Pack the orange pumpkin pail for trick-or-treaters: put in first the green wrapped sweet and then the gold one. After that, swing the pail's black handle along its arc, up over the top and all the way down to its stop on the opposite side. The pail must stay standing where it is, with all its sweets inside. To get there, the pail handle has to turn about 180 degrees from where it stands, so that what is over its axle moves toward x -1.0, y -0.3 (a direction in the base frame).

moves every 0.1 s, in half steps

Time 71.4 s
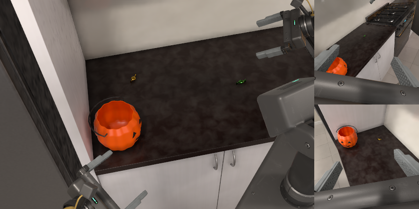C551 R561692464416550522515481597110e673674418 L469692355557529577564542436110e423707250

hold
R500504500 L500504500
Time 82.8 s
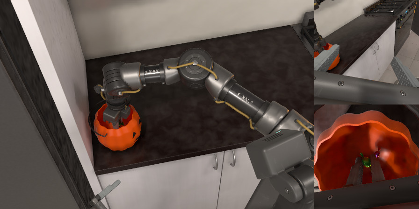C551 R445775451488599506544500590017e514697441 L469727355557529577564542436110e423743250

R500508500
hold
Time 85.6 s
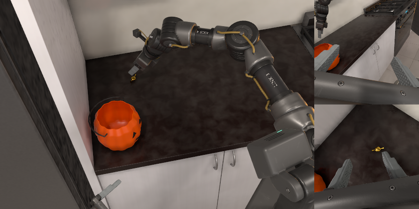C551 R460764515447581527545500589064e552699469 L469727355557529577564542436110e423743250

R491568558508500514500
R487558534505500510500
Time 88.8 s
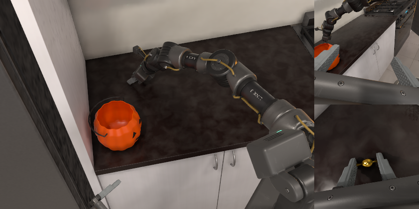C551 R452792526441575530545500589041e540722465 L469727355557529577564542436110e423743250

hold
hold
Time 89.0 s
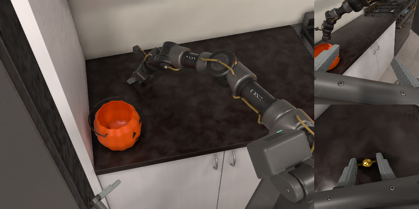C551 R452792526441575530545500589041e539722465 L469727355557529577564542436110e423743250

R500500500500500500496
hold
hold
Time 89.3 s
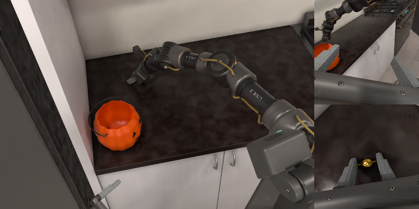C551 R452792526441575530545500589040e539722465 L469727355557529577564542436110e423743250

R500476500503494499500
R501452498505488496500
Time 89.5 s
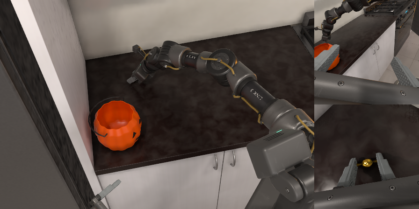C551 R452789526441575529543499590040e540722465 L469727355557529577564542436110e423743250

R500428496511480490500
R501418491514470488500
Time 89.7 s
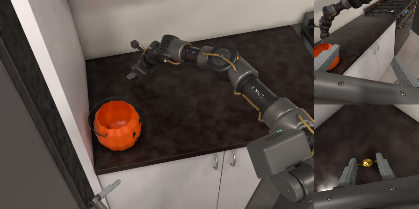C551 R452782526442576528536494593040e540717466 L469727355557529576564542436110e423743250

R499416486518466485500
R499418478518466485500
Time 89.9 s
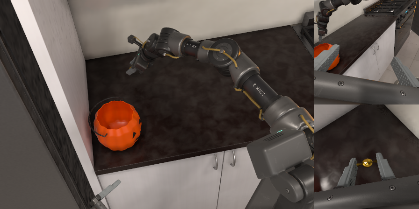C551 R452776525442577526527488595040e541711465 L469727355557529577564542436110e423743250

R496422465518464485500
R496426456518464485500e510442495
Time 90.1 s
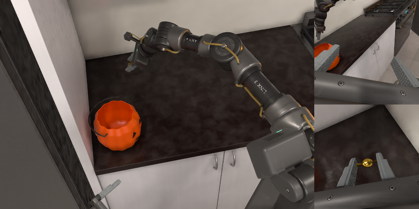C551 R452768522443578524515481597040e541704465 L469727355557529577564542436110e423743250

R495434446520464486500e512446496
R495444439518464485500e511450493
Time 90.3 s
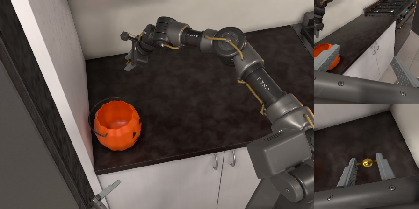C551 R451760515444580522499472596040e543699465 L469727355557529576564542436110e423743250

R493454430518464485500
R491462425518464485500
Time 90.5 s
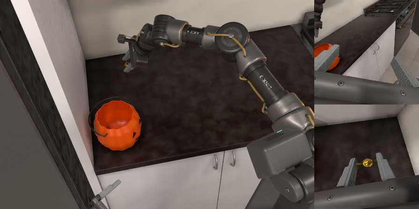C551 R451757510445581521489468594040e544694464 L469727355557529576564542436110e423743250

R490470419518466485500e502464489
R492476416518466485500
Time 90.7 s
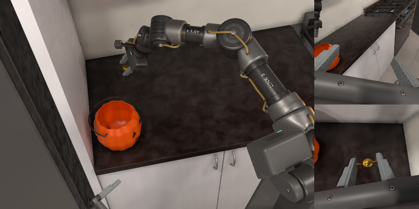C551 R450753500447582520473462588040e544689463 L469727355557529576564542436110e423743250

R492480416518464485500
R493482419518464485500
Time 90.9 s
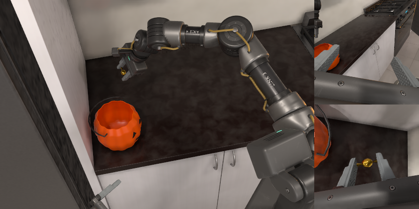C551 R449751492449584519461458582040e544686461 L469727355557529576564542436110e423743250

R491482418518464485500
R492484416519466484500
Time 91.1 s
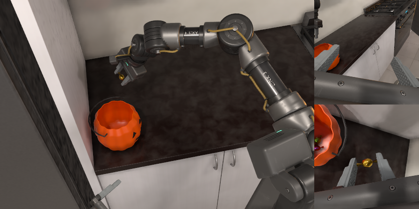C551 R448749484451585518449455573040e543682459 L469727355557529576564542436110e423743250

R492484416519466484500
R491482418518466485500
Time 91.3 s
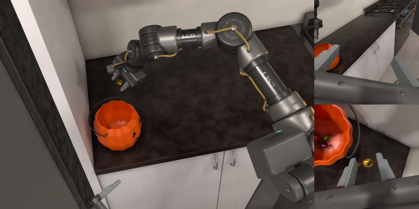C551 R447748476453586518438453563040e541679456 L469727355557529576564542436110e423743250

R491484418518464485500
R492488416518464485500
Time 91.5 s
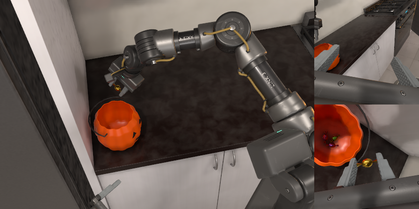C551 R446746468455588518429453552040e539675453 L469727355557529576564542436110e423743250

R492494416518464485500
R493500419518466485500
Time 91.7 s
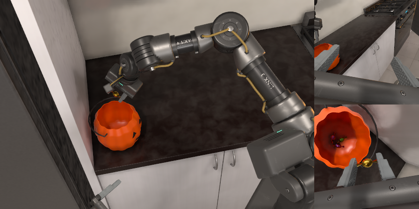C551 R446746461457588519423453543040e537672449 L469727355557529576564542436110e423743250

R493516433515468486500
R495528453513474489500
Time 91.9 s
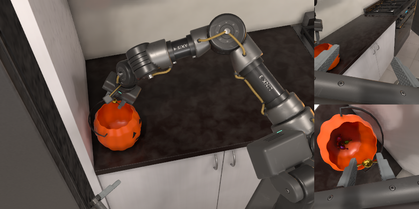C551 R445747453460589519415455529040e534670446 L469727355557529577564542436110e423743250

R498526476507484492500
R500512493
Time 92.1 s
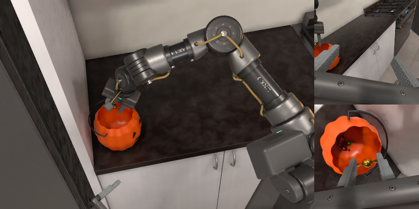C551 R445750451461590519413457524040e532671444 L469727355557529577564542436110e423743250

hold
hold
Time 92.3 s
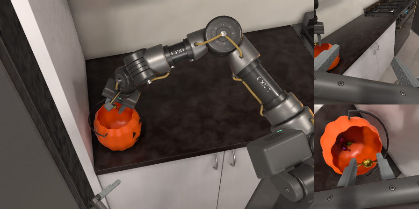C551 R445750451461590519413457524040e532671444 L469727355557529577564542436110e423743250

hold
hold
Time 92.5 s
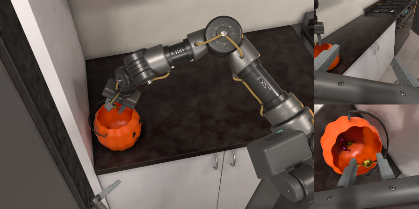C551 R445750451461590519413457524040e532671444 L469727355557529577564542436110e423743250

R500522500496500491500
R501548498491500483500
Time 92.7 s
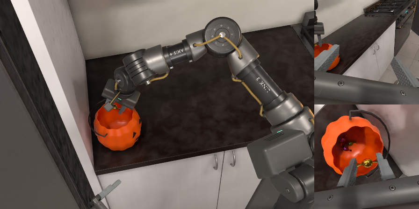C551 R445752451464592518412460525040e531671444 L469727355557529577564542436110e423743250

R500574500488500474500e449552488
R500584500487500471500e440570487
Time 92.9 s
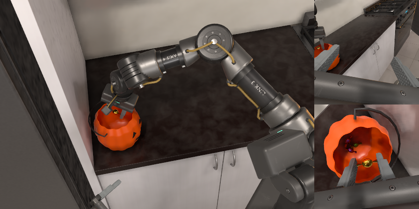C551 R445760451472595514408469526040e526676443 L469727355557529577564542436110e423743250

R501586498486498468500
R501578498488498474500
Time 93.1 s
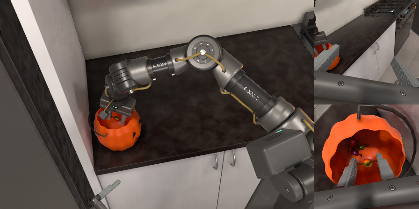C551 R445768451483598509406481527040e520683441 L469727355557529577564542436110e423743250

R502560501491500483500
R500542500497500493514
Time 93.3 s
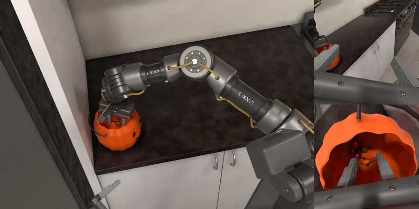C551 R445773451487599506405485527040e515688438 L469727355557529577564542436110e423743250

R500522500
hold
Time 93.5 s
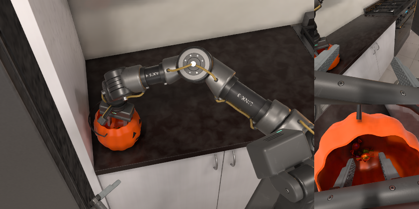C551 R445776451487599506405486527054e514690438 L469727355557529577564542436110e423743250

hold
hold
